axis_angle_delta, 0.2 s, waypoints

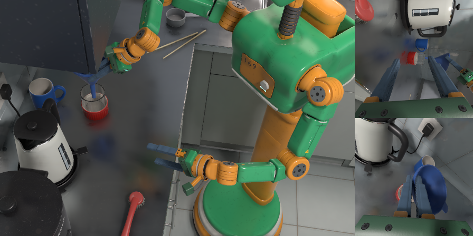R 491 -316 1053, 57 -46 -69, -27 -89 37, 7. L 460 -34 956, 40 -86 -32, 21 -25 94, 60. Camera 889 555 2071, -40 -47 -79, -80 60 4

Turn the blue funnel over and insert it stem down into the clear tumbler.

right position: 0.0 0.0 -0.1; rotation: -0.93 0.36 0.03 0.6; gripper: 0.0
left position: 0.0 0.0 0.0
